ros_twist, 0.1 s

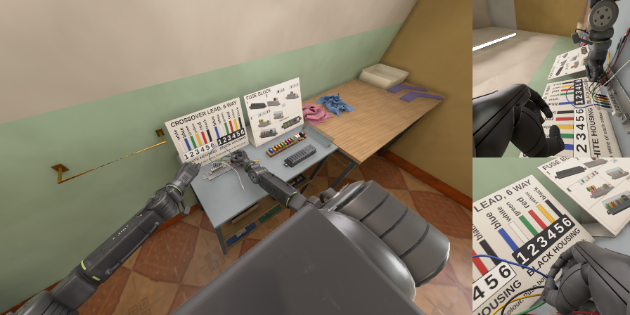R 583 -328 62, 77 58 -28, 60 -80 0, 0, tips 15 34 90, 16 44 92, 6 37 58, -8 35 52, -18 34 47. L 525 -107 172, 72 -29 -63, -9 86 -50, 6, tips 15 -26 90, 15 -53 92, 5 -37 62, -8 -34 56, -18 -33 49. Base. Head -34 50. Camera 117 -45 699, 53 -36 -77, -56 -83 0

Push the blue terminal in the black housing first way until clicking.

right_twist: {linear: {x: 0.000, y: 0.000, z: 0.000}, angular: {x: 0.00, y: 0.00, z: 0.00}}
right_gripper: {position: 0.000}
right_thumb: {thumb_x: 0.002, thumb_y: 0.013, thumb_z: -0.008}
right_index: {index_x: 0.002, index_y: -0.009, index_z: -0.004}
right_middle: {middle_x: 0.000, middle_y: 0.000, middle_z: 0.000}
right_ring: {ring_x: 0.000, ring_y: 0.000, ring_z: 0.000}
right_little: {little_x: 0.000, little_y: 0.000, little_z: 0.000}
left_twist: {linear: {x: 0.000, y: 0.000, z: 0.000}, angular: {x: 0.00, y: 0.00, z: 0.00}}
left_gripper: {position: 0.007}
left_thumb: {thumb_x: 0.000, thumb_y: 0.000, thumb_z: 0.000}
left_index: {index_x: 0.000, index_y: 0.000, index_z: 0.000}
left_middle: {middle_x: 0.000, middle_y: 0.000, middle_z: 0.000}
left_ring: {ring_x: 0.000, ring_y: 0.000, ring_z: 0.000}
left_little: {little_x: 0.000, little_y: 0.000, little_z: 0.000}
cmd_vel: {linear: {x: 0.000, y: 0.000}, angular: {z: 0.00}}
head: {pan: 0.00, tilt: 0.00}
